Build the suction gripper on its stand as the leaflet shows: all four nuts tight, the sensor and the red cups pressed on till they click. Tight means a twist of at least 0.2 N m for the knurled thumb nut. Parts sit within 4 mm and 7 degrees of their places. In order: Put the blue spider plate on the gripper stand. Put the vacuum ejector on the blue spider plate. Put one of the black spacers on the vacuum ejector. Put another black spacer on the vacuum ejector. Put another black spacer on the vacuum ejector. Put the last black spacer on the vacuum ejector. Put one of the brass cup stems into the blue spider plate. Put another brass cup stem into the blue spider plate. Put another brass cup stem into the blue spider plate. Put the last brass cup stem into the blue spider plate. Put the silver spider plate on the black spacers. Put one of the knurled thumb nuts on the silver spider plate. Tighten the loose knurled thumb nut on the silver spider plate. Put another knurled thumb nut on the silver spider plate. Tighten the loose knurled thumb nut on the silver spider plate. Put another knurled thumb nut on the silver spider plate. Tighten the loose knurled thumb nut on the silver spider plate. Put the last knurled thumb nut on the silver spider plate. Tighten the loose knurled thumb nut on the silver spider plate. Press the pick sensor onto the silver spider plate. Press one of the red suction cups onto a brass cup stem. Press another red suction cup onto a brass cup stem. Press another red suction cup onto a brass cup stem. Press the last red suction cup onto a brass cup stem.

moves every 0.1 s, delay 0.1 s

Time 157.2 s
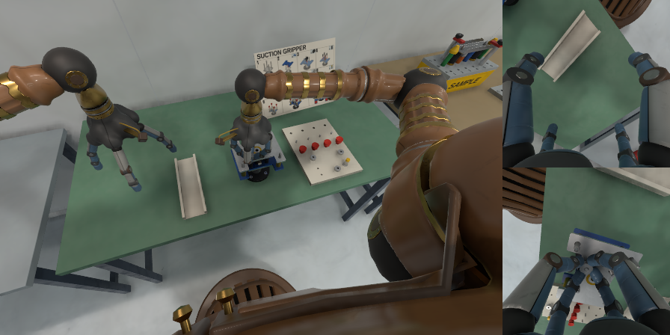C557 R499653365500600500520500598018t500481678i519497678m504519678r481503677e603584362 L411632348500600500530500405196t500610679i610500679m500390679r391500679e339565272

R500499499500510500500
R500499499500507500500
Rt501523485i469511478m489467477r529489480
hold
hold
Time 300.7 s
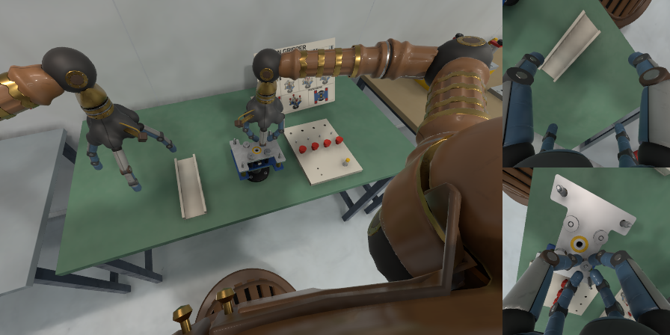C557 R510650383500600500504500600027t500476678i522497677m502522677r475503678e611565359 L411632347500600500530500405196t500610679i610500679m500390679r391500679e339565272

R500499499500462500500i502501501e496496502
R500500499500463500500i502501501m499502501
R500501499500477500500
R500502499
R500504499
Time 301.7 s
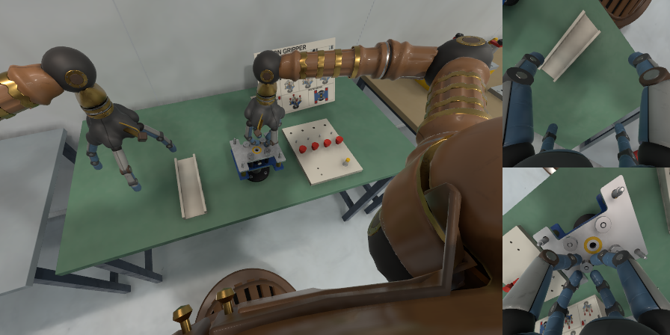C557 R510652383500600500447500585030t500475678i525500678m500525678r475501678e611566359 L411632348500600500530500405196t500610679i610500679m500390679r391500679e339565272

R500500499t500504501i496500501m500496501r504499501
Rt500504500m500495500r505499500
Rt500506500i494500500m500494500r506500500
Rt500505497i493500496m500493496r507500496
Rt500513492i481500488m500481488r519500488
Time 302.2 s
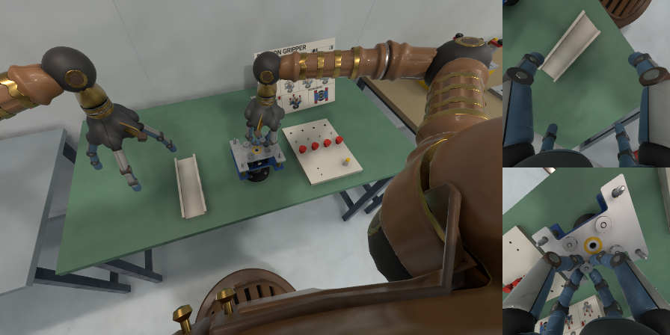C557 R510653384500600500448500585023t500479680i522500680m500521680r479500680e611566359 L411632348500600500530500405196t500610679i610500679m500390679r391500679e339565272

Rt500511493i484500490m500484490r515500490
Rt500509495i487500493m500487493r512500493
Rt500513493i480501489m501482490r517500490
Rt500516491i476501485m501477486r522500487
Rt500516490i475501484m502476485
Rt500518489i472501482m502474483r524499484
Rt500520487i469502479m502471480r528499481
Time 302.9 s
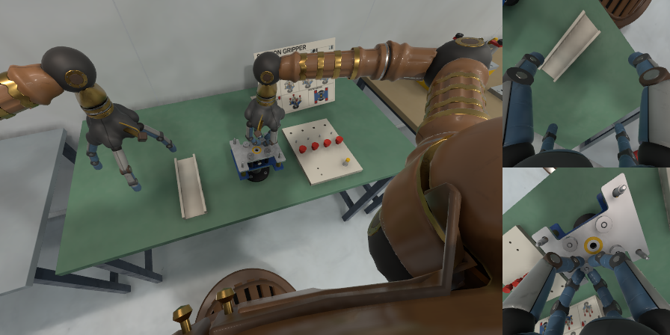C557 R510653383500600500447500585017t500482678i520498678m499518677r483500677e611566359 L411632347500600500530500405196t500610679i610500679m500390679r391500679e339565272

R499499498500504500500t500524484i464502474m502466476r532499477
R499499498500511500500i464503474e497498502
R499499499500516500500m503465475
R499499499500517500500r533498477
R499499499500516500500i463506474r532497477
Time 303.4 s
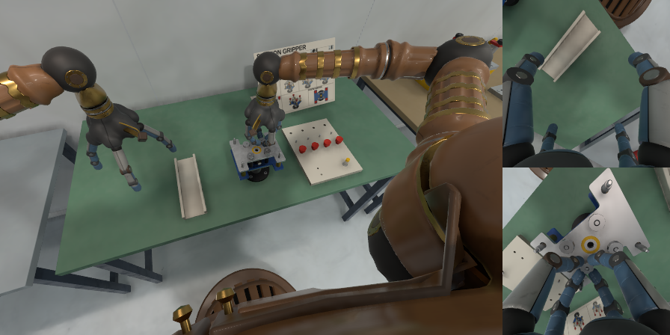C557 R510653383500600500463500593018t500481678i520496678m501519678r483501677e610566359 L411632348500600500530500405196t500610679i610500679m500390679r391500679e339565272

R499499499500514500500
R499499499501513500500i463508474m498465475r532494477
R499499499501512500500
R499499499500511500500i463510474m496465475r532492478
R499499499500509500500
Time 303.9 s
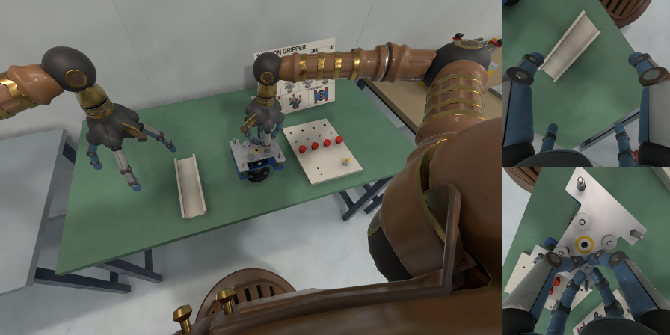C557 R510653383500600500487500599018t500481678i520495678m505519678r483504677e611567359 L411631348500600500530500405196t500610679i610500679m500390679r391500679e339565272

R499499499500507500500i464512474m493465475r531489478e497498502
hold
Rt501524484i464514474m491465475r530487479
hold
Rt501524484i464515473r530486478
R500499499500500500500
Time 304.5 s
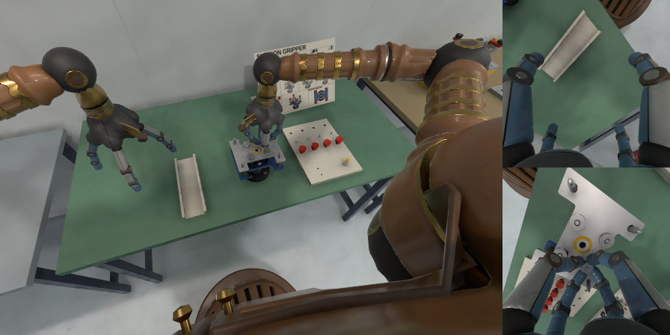C557 R510653383500600500494500600018t500481678i520495678m505519678r483505677e611567359 L411632348500600500530500405196t500610679i610500679m500390679r391500679e339565272

Rt501524484i464516473m490465475r530484478
hold
Rt501524484i464518473m489465475r530484478
R500499499500500500500t501524484
Rt501524484r531485478
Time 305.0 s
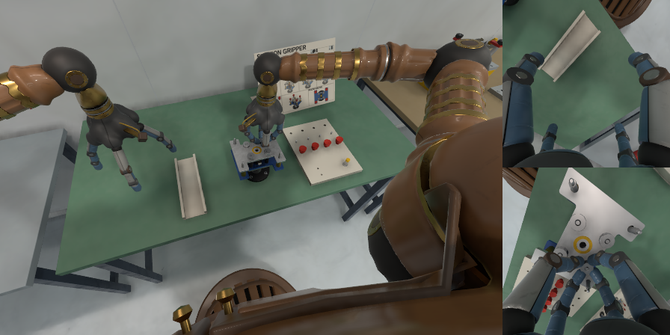C557 R510653383500600500492500600018t500481678i520498678m503519678r483502677e611567359 L411632348500600500530500405196t500610679i610500679m500390679r391500679e339565272

Rt501525484
Rt501525483i464510473r532489477
Rt501518489i473506483m496474484r524494485
Rt500505497i492502496m498492496r507498496
Rt500499500i501500500m500501500r499500500
Rt500499500i501500500m500501500r499500500
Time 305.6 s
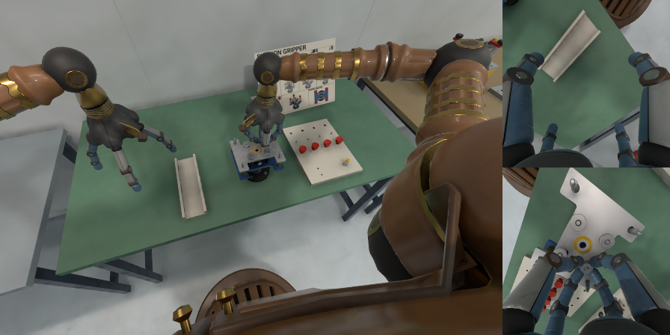C557 R510653383500600500491500600019t500481678i520502678m502519678r481498678e611567359 L411632348500600500530500405196t500610679i610500679m500390679r391500679e339565272

Rt500499500i501501500m499501500r499500500
Rt500498499i501501499m499502499r498499499
Ri501501499
hold
hold
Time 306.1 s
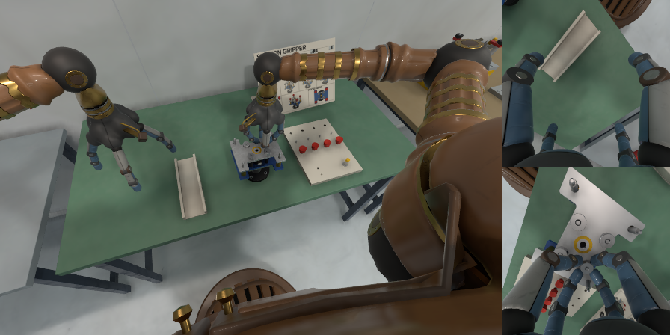C557 R510653383500600499492500600025t500477678i524501678m502522678r479498677e611567359 L411632348500600500530500405196t500610679i610500679m500390679r391500679e339565272

hold
R499488499500502500500r499500501
R499476499
R501464499501501500500t500499501m500501501r498501501
R505458498501499500500t500498501i501499501m499502501e503475497
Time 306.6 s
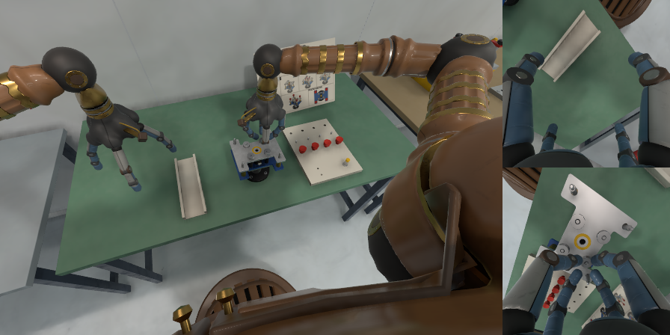C557 R510646383500600500494500600026t500477677i524502678m502523678r477498678e611565359 L411632347500600500530500405196t500610679i610500679m500390679r391500679e339565272

R517462498500492499500m499502501r498501501
R530471497499484499500i501498501r498501501
R541489497499476500500t500499500
R547506497500471500500m499501500e536508472
R549516496500470500500e534508470
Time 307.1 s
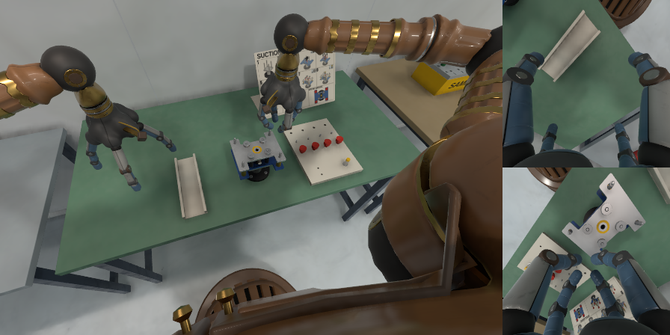C557 R525632383500600500466500594030t500475678i525500679m501525679r475499679e622555351 L411631348500600500530500405196t500610679i610500679m500390679r391500679e339565272

R548518497500472499500
R546519496500473499500t500500501
R546519496500473499500
R546519496500472499500e525509468
R546519496500472500500e522505468
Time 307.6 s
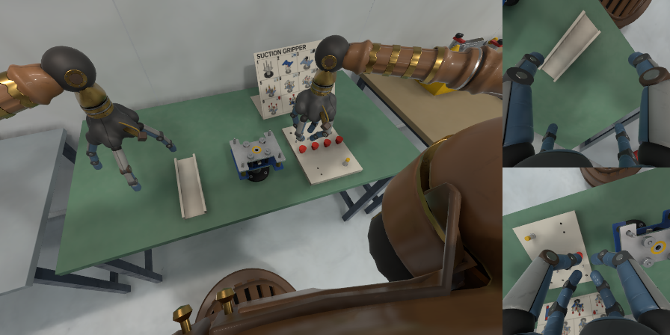C557 R551643381500600500422500563031t500475679i525500679m500525679r475500679e641562332 L411631348500600500530500405196t500610679i610500679m500390679r391500679e339565272

R547518496500473499500e521505468
R547518496500473499500e518505469
R546519496500473499500e517504470
R546518496501473499500
R545518496501472499500
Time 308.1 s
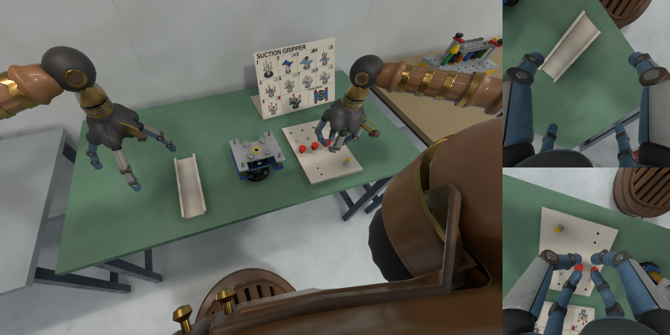C557 R577654380500600500401500515031t500475679i525500679m500526679r475500679e652564312 L410631348500600500530500405196t500610679i610500679m500390679r391500679e338565272

R544520496500472499500e510503475
R538524497500476500500e507503481
R530526497500482500500e504510487
R518524497501490499500e502511493
R508518498e500511498
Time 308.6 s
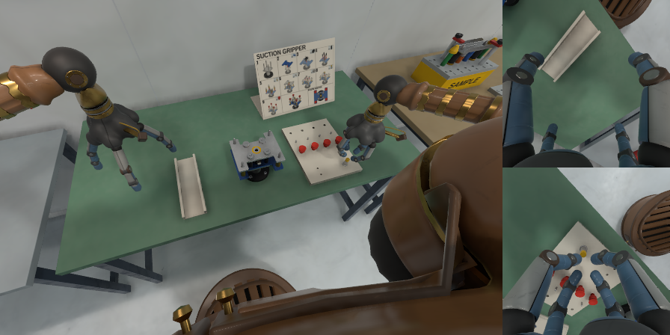C556 R598668379499600499404499472031t500475679i525500679m500526679r475500679e658568299 L410632348500600500530500405196t500610679i610500679m500390679r391500679e338565272

R502509498e499508501
R500502499e499502503
R499499499
R499499499500500500500
hold
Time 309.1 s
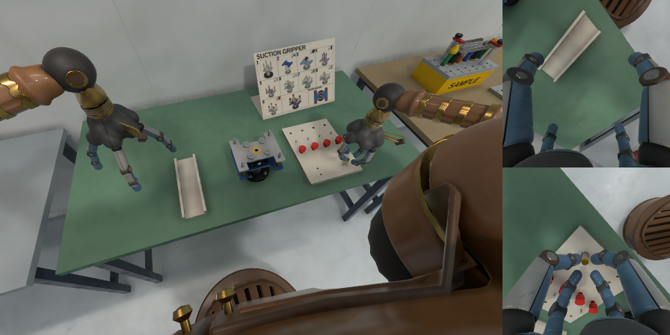C556 R599672379500600500404500471031t500475679i525500679m500526679r475500679e658571298 L410632348500600500530500405196t500610679i610500679m500390679r391500679e338566272

R500500499
R500507500
R500514501
R499517500
R499515499t500504500i497500500m500498500r503500500
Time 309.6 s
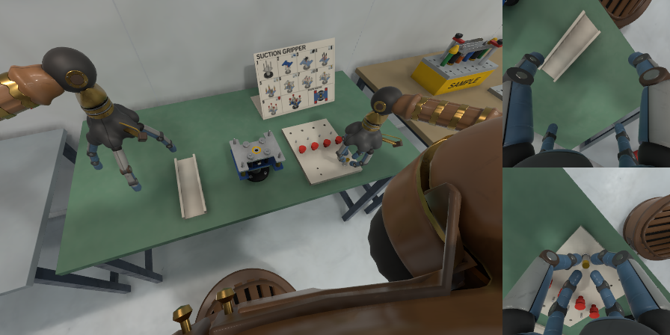C556 R599676379500600500404500471031t500475679i525500679m500526679r475500679e658573298 L410632348500600500530500405196t500610679i610500679m500390679r391500679e338565272

R499510499t500506500i495500500m500492500r505500500
R500504499t500506500i494500500m500490501r505500500
R500501499t500506500i494500500m500495500r506500500
Rt500505500i494500500m500495500r506500500
Rt500503499i495500498m500494498r504500498
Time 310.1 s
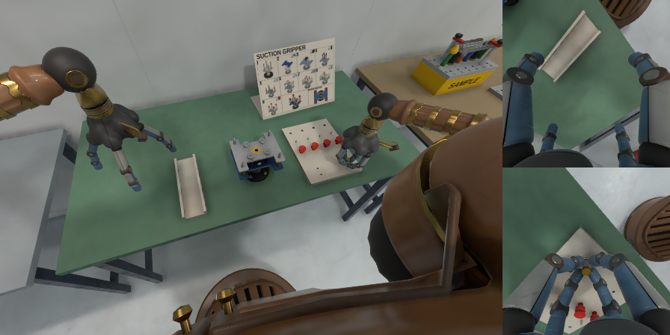C556 R599681379500600500404500471015t500483679i519500679m500518679r481500679e657577299 L410632348500600500530500405196t500610679i610500679m500390679r391500679e338565272

Rt500507496i489500494m500487494r510500494
Rt500508495i490500494m500487493r510500494
R499497498t500506496i493500496m500490494r508501496
R499487498t500506497m500490495
R498475499i494500497m500491495r506501497
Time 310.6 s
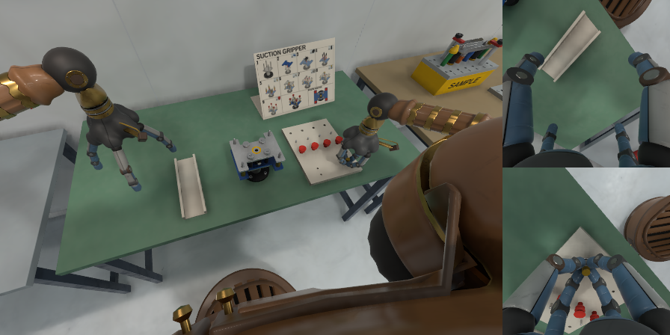C557 R599680379500600500404500471011t500484678i515500678m500515679r484499678e657577299 L410632348500600500530500405196t500610679i610500679m500390679r391500679e338565272

R492464499t500507497i492500496m500489495r508500496e500479505
R484458497t500507496m500489494e499475508
R473459498e495479516
R463464498m500488493r509500495e493484522
R455472497t500508496i491501495e489488529 Le501501502
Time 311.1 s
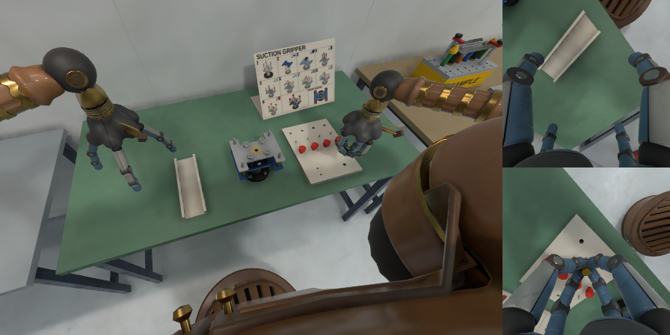C556 R590660379500600501404500471011t500484678i515499678m500515679r484499678e657566301 L410632348500600500530500405196t500610679i610500679m500390679r391500679e338566272

R452479496t500509495i490501494m500487492r510500494e486492533
R450482497m500486492r511501494
R449483497i490500494
R449484496t500510495i489500494m500485492
R450484496t500510494i488500493m500484491r512500493e476494539
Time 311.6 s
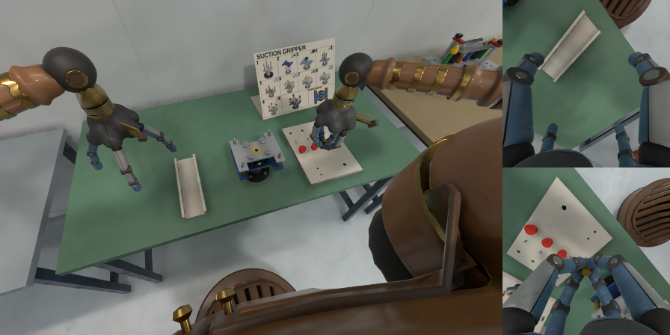C557 R563649378500600500404500471011t500485678i515499678m500515678r484499678e650561318 L410632348500600500530500405196t500610679i610500679m500390679r391500679e339566272

R449483496e473493540
R448483496r512500494e470494540
R449484496
R450483496t500511494i487500493m499482490r513500493
R450483497
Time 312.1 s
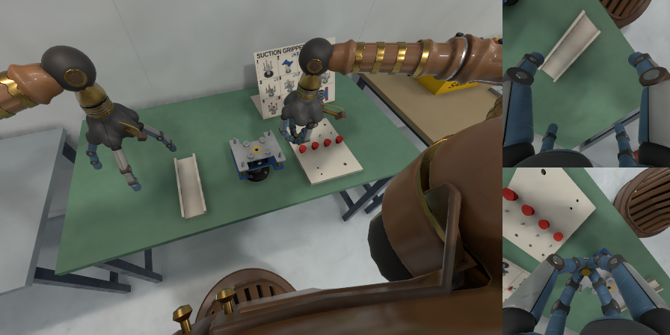C557 R536640376500600500404501471010t500485678i515499678m500515679r484499678e635557339 L411631348500600500530500405196t500610679i610500679m500390679r391500679e339565272

R450485496e458492536
R449488496i488500493
R451495497
R463512497t500509495i490500494m499485491r510500494
R477526497t500508496i492500496m499487493r508500496e478517515
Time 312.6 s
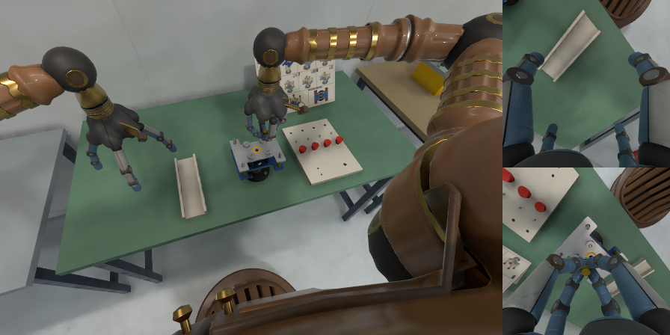C557 R509636375501600500404501471010t500485678i515499678m500514679r484499678e613555358 L411632348500600500530500405196t500610679i610500679m500390679r391500679e339565272

R490527498t500509495i491500495m499485491r510500494e487516508
R498521499t500510494i489500494m500484490r512500493e496513503
R501511499m500484491r511500494
hold
Rt500511494m499483490r512500493
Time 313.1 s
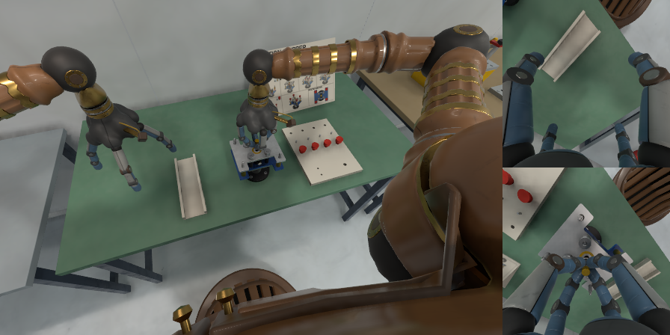C557 R504647374500600500404500471010t500484678i515499678m500514678r484499678e607561362 L411632347500600500530500405196t500610679i610500679m500390679r391500679e339565272

Rt500508496i493501496m499487493r508500496
R500500499
R501501498
Ri493500496r508500496
R500500498
hold
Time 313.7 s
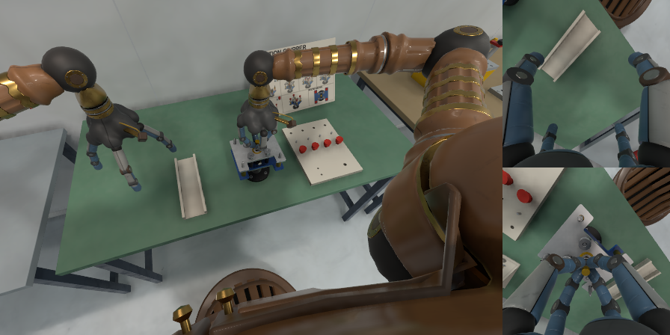C557 R505647374500600500404500471011t500484679i515499678m500514679r484499678e607562361 L411632348500600500530500405196t500610679i610500679m500390679r391500679e339565272

hold
Rt500508496i494500497m499488493r507500497
hold
hold
R501500498
R501501498i495500498r506500497
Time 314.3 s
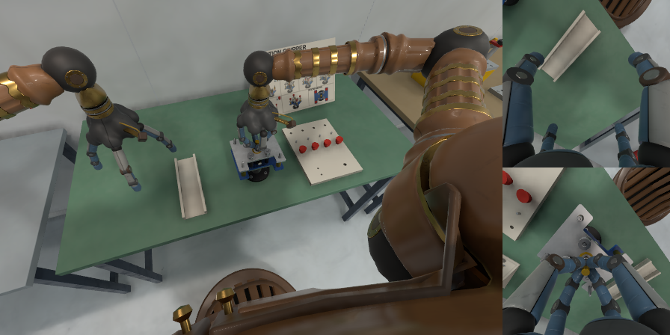C557 R504647374500600500404500471011t500484679i515499678m500515679r484499678e607562362 L411632348500600500530500405196t500610679i610500679m500390679r391500679e339565272

R500502499t500507496m499489494
R500503499
R500503499r505500497
R500503499i496500497
R500503499
